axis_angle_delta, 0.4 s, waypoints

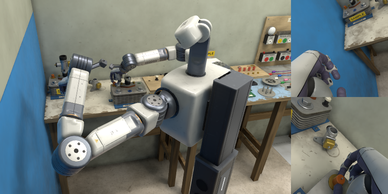R 659 -84 84, 5 10 -99, 98 -18 3, 5, tips 17 32 106, 19 60 108, 7 45 63, -10 43 56, -22 42 51. L 373 353 294, 0 -1 -100, -100 9 0, 7, tips 18 -31 107, 18 -63 108, 6 -43 74, -10 -40 66, -21 -39 60. Base. Camera -475 832 879, 59 -62 -52, -71 -70 3

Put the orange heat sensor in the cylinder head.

right position: 0.0 0.0 -1.7; rotation: -0.20 0.98 0.00 0.7; gripper: 0.0; thumb: 0.0 1.4 -0.6; index: 0.2 -1.6 -1.0; middle: 0.0 0.0 -0.1; ring: 0.0 0.0 -0.1; little: 0.0 0.0 0.0
left position: 0.3 0.0 0.0; rotation: -0.12 0.99 0.06 0.1; thumb: 0.0 0.0 0.0; index: 0.0 0.0 0.0; middle: 0.0 0.0 0.0; ring: 0.0 0.0 -0.1; little: 0.0 0.0 -0.1
base: 0.0 0.0 0.0
